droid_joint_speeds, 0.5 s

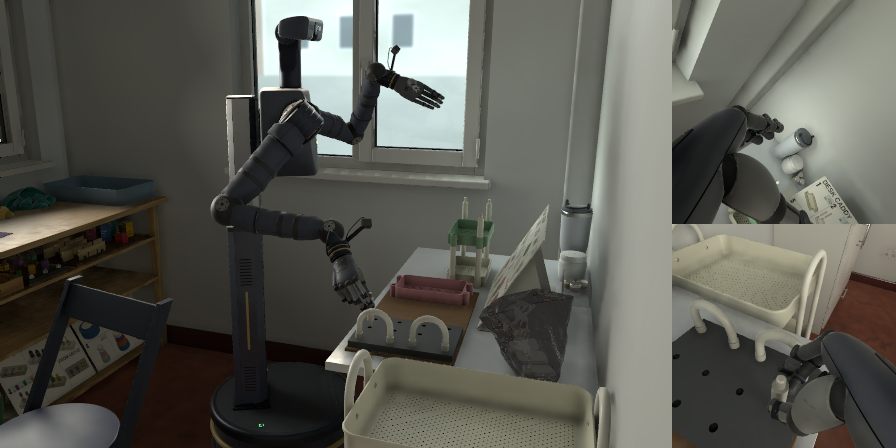R joints -46 13 35 121 -9 -57 110, 219 -564 94, 52 -15 -84, -28 -96 0, 12, tips 15 35 124, 22 62 124, 4 60 122, -10 40 66, -22 39 60. L joints 63 39 -25 125 54 -87 121, 539 115 584, 38 -86 -33, -84 -47 25, 96, tips 15 12 123, 21 -106 124, 4 -106 125, -13 -107 122, -28 -104 102. Torso joints 765. Base. Camera -30 -2039 690, 11 96 -25, 99 -11 0

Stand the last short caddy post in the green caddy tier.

[0.15, 0.26, -0.18, 0.34, 0.12, -0.38, -0.18, 1.00, 0.000, 0.000, 0.000, 0.000, 0.000, 0.000, 0.000, 0.000, 0.000, 0.000, 0.000, 0.000, 0.000, 0.000, 0.000, 0.01, 0.00, 0.00, 0.00, 0.00, 0.00, 0.00, 0.00, 0.000, 0.000, 0.000, 0.000, 0.000, 0.000, 0.000, 0.000, 0.000, 0.000, 0.000, 0.000, 0.000, 0.000, 0.000, -0.001, 0.000, 0.000, 0.000]
